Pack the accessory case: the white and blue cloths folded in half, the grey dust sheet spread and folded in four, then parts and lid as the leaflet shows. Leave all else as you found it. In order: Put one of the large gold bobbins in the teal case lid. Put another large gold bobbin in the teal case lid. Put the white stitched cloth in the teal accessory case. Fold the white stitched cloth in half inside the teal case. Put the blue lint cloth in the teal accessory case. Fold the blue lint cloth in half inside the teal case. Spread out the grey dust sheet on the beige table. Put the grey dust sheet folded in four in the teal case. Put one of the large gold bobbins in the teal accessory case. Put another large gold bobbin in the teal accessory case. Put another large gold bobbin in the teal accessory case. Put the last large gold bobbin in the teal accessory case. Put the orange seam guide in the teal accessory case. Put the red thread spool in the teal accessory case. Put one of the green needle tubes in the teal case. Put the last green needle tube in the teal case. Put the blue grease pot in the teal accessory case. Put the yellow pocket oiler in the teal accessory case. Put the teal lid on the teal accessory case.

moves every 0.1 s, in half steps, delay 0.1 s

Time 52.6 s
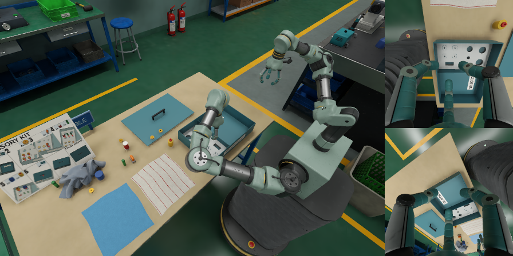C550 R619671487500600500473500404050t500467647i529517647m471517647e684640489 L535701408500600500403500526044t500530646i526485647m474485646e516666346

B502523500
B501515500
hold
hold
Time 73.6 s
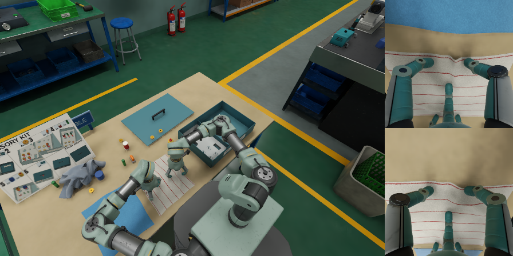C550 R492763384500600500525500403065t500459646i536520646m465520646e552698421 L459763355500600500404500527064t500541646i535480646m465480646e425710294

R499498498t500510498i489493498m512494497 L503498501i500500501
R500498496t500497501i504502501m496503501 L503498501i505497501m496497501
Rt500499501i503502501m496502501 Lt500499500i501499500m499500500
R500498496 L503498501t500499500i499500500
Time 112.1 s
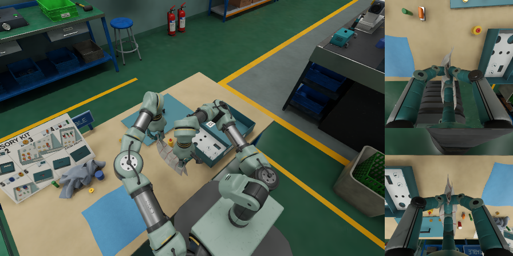C550 R502700365500600500403500475001t500491643i506505643m492503644e542668416 L469700399501600499527500596001t500507645i508492644m494496646e457653331

B501469500
B501462500
B502456500
B502451500
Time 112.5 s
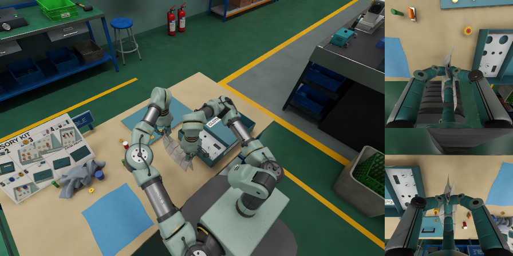C550 R511700374500600500403500475001t500491643i506505643m492503644e551668425 L478700408501600499527500596001t500507645i508492644m494496646e466653340

B502446500
B501441500
B502436500
B502433500
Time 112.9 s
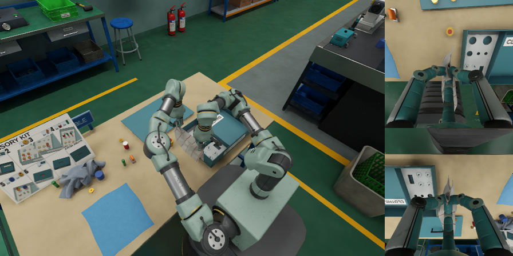C550 R526700389500600500403500475001t500491643i506505643m492503644e565668440 L493700423501600499527500596001t500507645i508492644m494496646e480653355

B503430500
B502429500
B502427500
B502427500
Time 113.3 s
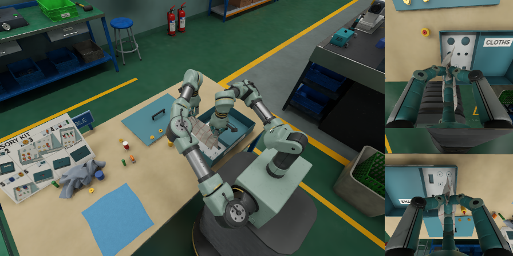C550 R545700410500600500403500475001t500491643i506505643m492503644e585668460 L512700443501600499527501596001t500507645i508492644m494496646e500653375

B503427500
B503428500
B502429500
B502432500
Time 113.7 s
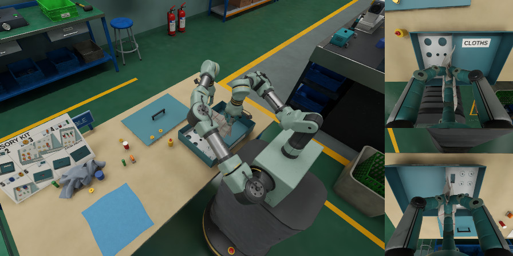C550 R566700431500600500403500475001t500490643i506505643m492503644e605668482 L533700465501600499527501596001t500507645i508492644m494496646e520653397

B502435500
B502438500
B502442500
B502448500
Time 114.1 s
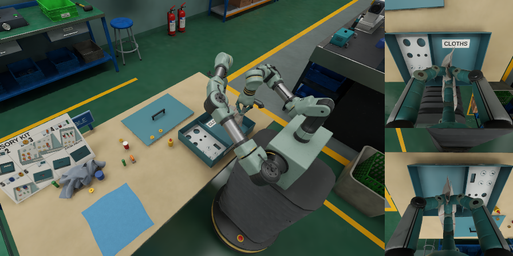C550 R585700451500600500403500475001t500490643i506505643m492503644e624668501 L552700484501600499527501596001t500507645i508492644m494496646e539653416

B502454500
B501459500
B501465500
B501472500
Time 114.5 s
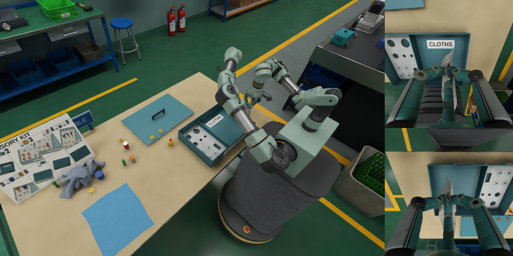C550 R598700465500600500403500475001t500490643i506505643m492503644e637668515 L565700499501600499527501596001t500507645i508492644m494496646e552653430

B501479500
B500486500
hold
hold
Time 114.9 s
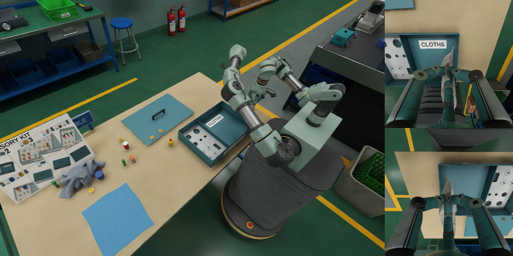C550 R605700472500600500403500475001t500490643i506505643m492503644e644667522 L572700505501600499527501596001t500507645i508492644m494496646e559653437

hold
hold
hold
hold
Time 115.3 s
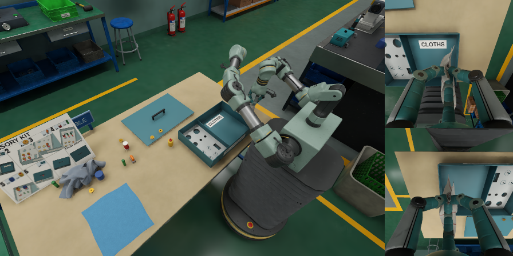C550 R605700471500600500403500474001t500490643i506505643m492503644e644667522 L572700505501600499527500596001t500507645i508492644m494496646e559653437

hold
hold
hold
R500498496500500500500 L500498496500500500500
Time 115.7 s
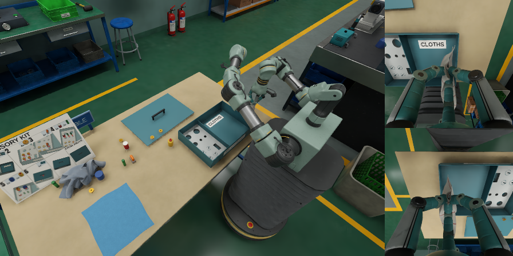C550 R605700472500600500403500475001t500490643i506505643m492503644e644668522 L572700505501600499527501596001t500507645i508492644m494496646e559653437

R501498497
hold
hold
hold
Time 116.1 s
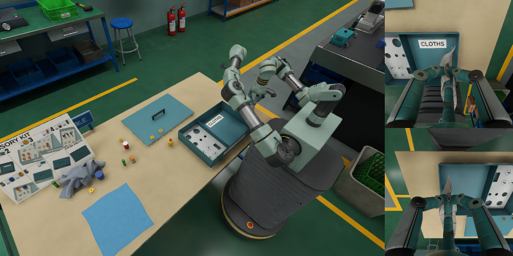C550 R605700472499600500403499475001t500490643i506505643m492503644e645668522 L572700505501600499527501596001t500507645i508492644m494496646e559653437

hold
hold
hold
hold
